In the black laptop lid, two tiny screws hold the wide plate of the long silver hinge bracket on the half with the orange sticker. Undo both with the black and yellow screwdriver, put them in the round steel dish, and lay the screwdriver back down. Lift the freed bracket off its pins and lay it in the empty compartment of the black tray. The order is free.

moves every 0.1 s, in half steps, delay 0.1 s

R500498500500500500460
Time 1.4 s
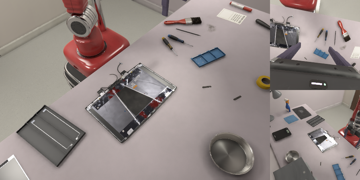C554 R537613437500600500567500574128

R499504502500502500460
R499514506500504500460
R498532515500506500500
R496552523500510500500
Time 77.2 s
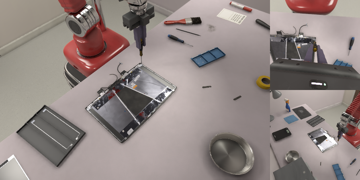C554 R500646416502600497589499545017

R497498498500592500500
R497498501500592500500
R499498502500592500500
R497498501500592500500
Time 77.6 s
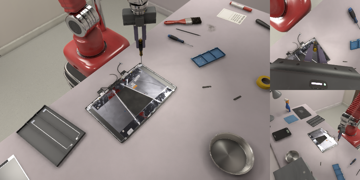C554 R499646416500600497599500486017

R498498499500594500500
R497498501498596499500
R499498502499596502500
R499498502500594500500
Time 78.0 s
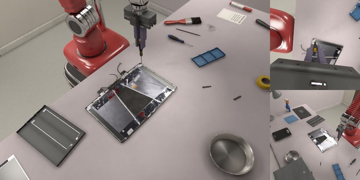C554 R499646416497600498559500419017

R499500502500594500500
R499500502498596499500
R501502503498598499500
R499504502500576500500
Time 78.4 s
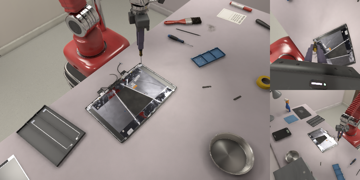C554 R499646416497600500500500400017

R500504500500538500500
R500504500
R500504500
R500502500
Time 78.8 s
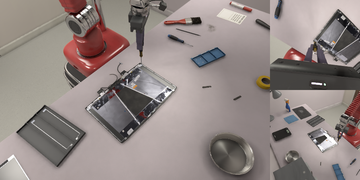C554 R499648417497600500474500404017

hold
hold
hold
hold
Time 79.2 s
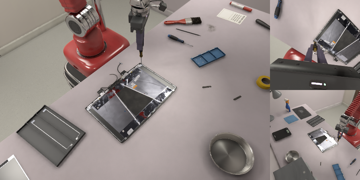C554 R499648417497600501474500404017

hold
hold
hold
hold
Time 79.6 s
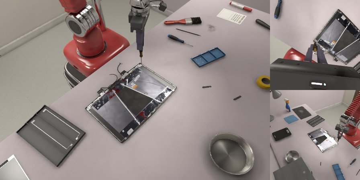C554 R499648417497600501474500404017

hold
hold
hold
hold
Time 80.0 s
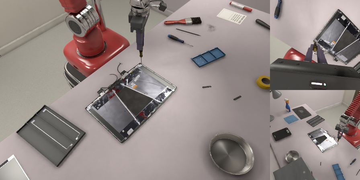C554 R499648417497600501474500404017

R497502501
R497504501500492500500
R498504499500458500500
R498504499501422503500
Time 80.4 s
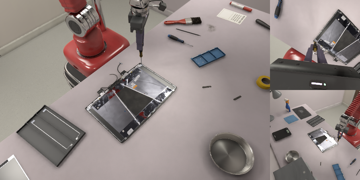C554 R499648416497600500486500401017

R500504500499404502500
R498504499500402500500
R499504497500404500500
R501504498500404500500
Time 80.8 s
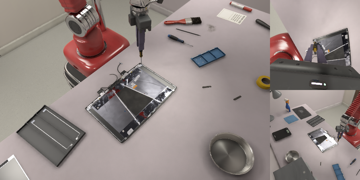C554 R499648416497600498547500412017

R501504498500402500500
R501504498500402500500
R501504498500404500500
R502504501500406500500
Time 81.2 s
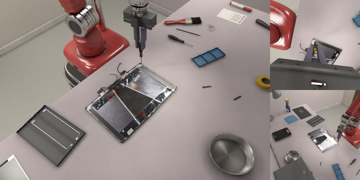C554 R499648416499600497593500464017

R502504501500406500500
R502504501500408500500
R502504501501408498500
R502504501501408498500
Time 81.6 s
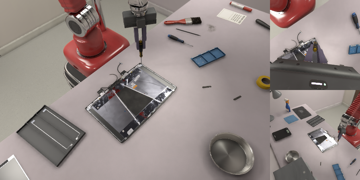C554 R500648416501600497595500532017

R502504501500408500500
R502504501500408500500
R501504503501406498500
R501504503501406498500
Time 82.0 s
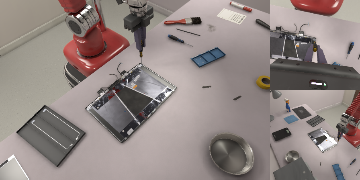C554 R500648416503600498553500584017

R501504503500408500500
R501504503500408500500
R501504503501408498500
R499504502501408498500
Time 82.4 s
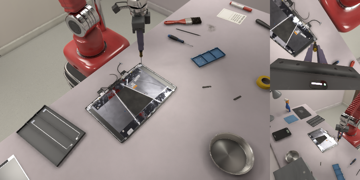C554 R500648417503600500488500599017

R499504502503408499500
R498504503500406500500
R498504503500404500500
R498504503500404500500
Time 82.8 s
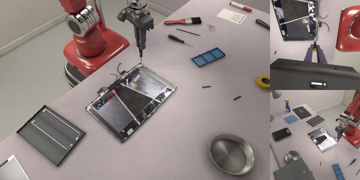C554 R500648417502600502427500569017

R499504502502404501500
R497504501502402501500
R497504501503400499500
R496504502501400498500
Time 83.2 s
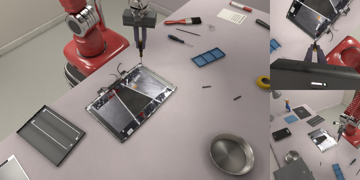C554 R500648417499600503400500494017

R497504501500400500500
R497504501502400501500
R498504499502422501500
R497504501500460500500
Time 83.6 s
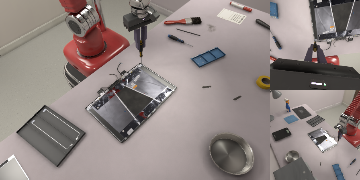C554 R499648417497600502426499433017

hold
hold
hold
hold
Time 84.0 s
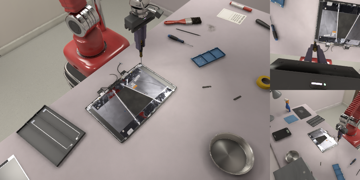C554 R499648417497600502429500430017

hold
hold
R499494502
R499486502500506500500
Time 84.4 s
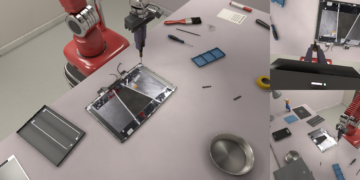C554 R499648417497600502429500430017

R500484500500540500500
R502490501500578500500
R502496501500596500500
R502498501500598500500
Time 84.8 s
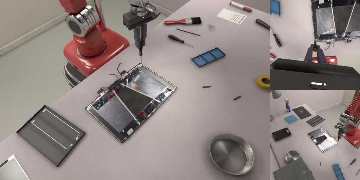C554 R499646417498600503407500462017

R502498501500598500500
R500496500500596500500
R501496498500596500500
R503498499500594500500
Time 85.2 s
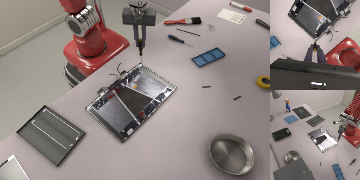C554 R499646417501600504406500534017

R503498499499594502500
R500498500499594502500
R501498498500592500500
R501498498498590499500
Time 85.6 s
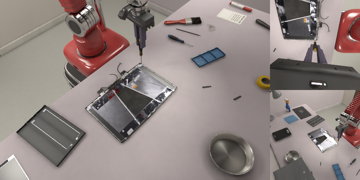C554 R500646417503600502458499591017

R501498498500590500500
R500498500500590500500
R498498499500592500500
R498498499500592500500
